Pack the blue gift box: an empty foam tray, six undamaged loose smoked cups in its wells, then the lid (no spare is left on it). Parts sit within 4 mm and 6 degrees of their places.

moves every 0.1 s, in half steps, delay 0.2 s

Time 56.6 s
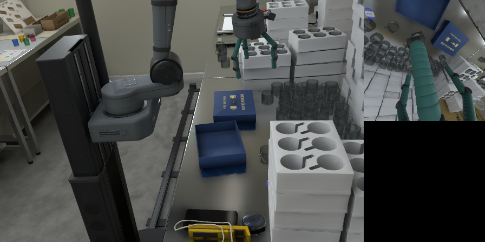C530 R549621540512598515407506537128e483537525

hold
hold
R499500499500500500460
R501498482500496500460
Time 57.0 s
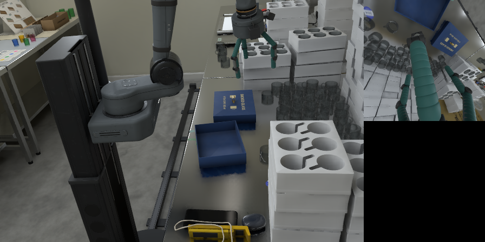C530 R549621541512598516407506537128e482537525

R503496459497490500460
R501492431496480499460
R500490411496472499460
R502490404494468500460
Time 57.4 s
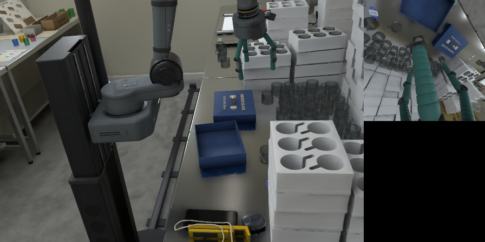C530 R549621535511598515405506531110e483537523

R503490408493466499460
R502492412493464499460
R502492412493466499460
R502492407493466499460
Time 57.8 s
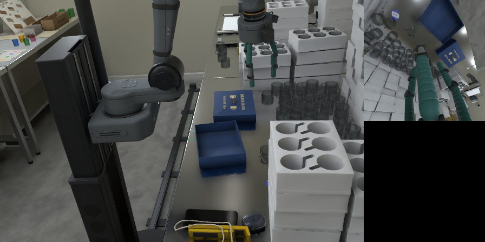C530 R550618514509599513401508506074e485537514

R502494404493466499460
R503494399493468499460
R504494398493472499460
R503494397494472500466
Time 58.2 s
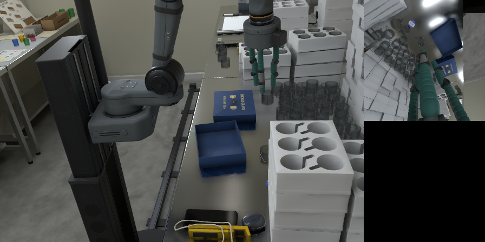C530 R550617493507599510402508480038e488538504

R501496398496470502500
R501498401494468500500
R503498405494466500500
R503498411494464500500
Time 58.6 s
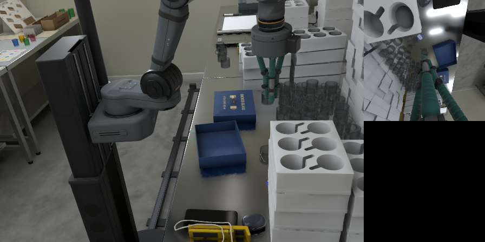C530 R550616470504600507409507458003e493540491

R502498412494464500500
R502500409494466500500
R503500408494466500500
R503500408494468500500
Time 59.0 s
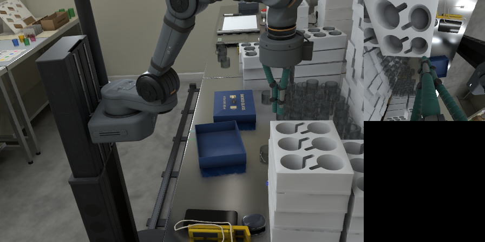C530 R551615450502600504424504435002e498545479

R504500416496474502500
R502500439497482500500
R501502463497490500500
R501500484
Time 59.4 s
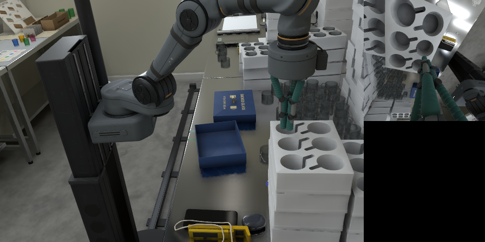C530 R551615431500600501439501420002e504553465

R501498496
hold
hold
hold
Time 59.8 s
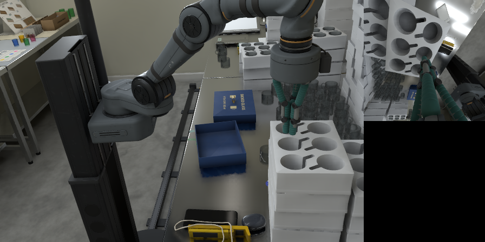C530 R551615427500600500442500419002e506556462

R500512497
R498526496
R497544494
R498554496
R501556499
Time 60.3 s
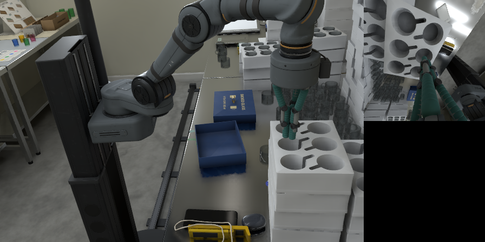C530 R551619427500600500442500419002e505555462

R501552501
R500538500
R500520500499500499531
R500510500
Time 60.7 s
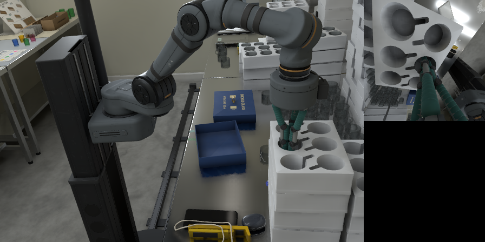C530 R551631427499600500442500419002e505555462

hold
hold
R500500500
hold
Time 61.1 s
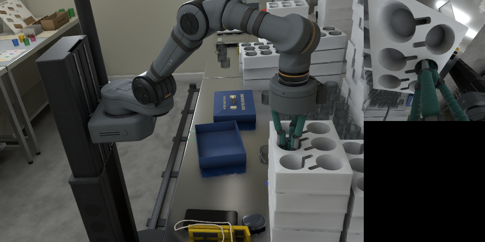C530 R551633427500600500442500419018e504554463

hold
R500486500
R499466501
R499446501
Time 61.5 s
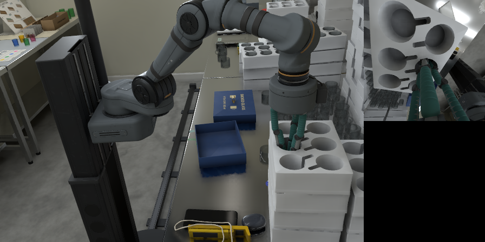C530 R551633427500600500442500419027e504554463

R496438507
R486456528501498501500
R472480551501496501500
R459492574500496500500
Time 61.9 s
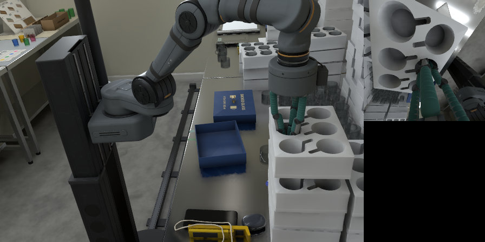C530 R550621428500600500442500419027e504554463

R451496588500496500500
R449500594500494500500
R449500591501492501500
R449500591502492504500
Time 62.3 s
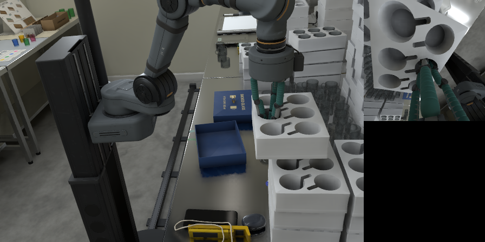C530 R541620445501600500445500417027e493544475

R447500593500494503500e439482552
R449500594501494501500e436488549
R447502590503494503500
R450510590503494503500
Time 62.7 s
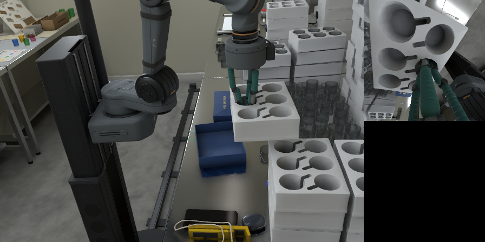C530 R530620465501600499449499414027e478537490

R453524587501494501500
R458548575
R466572561501498501500
R472586551503498503500
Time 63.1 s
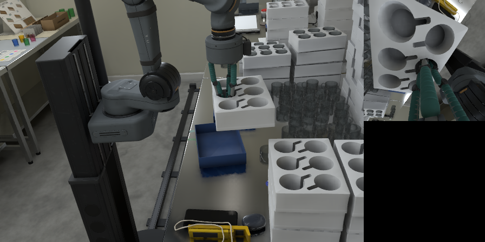C530 R519624484501600499453500412027e464537500

R475584542501496501500
R484556526
R493526513e508498491
R497514506e505498483
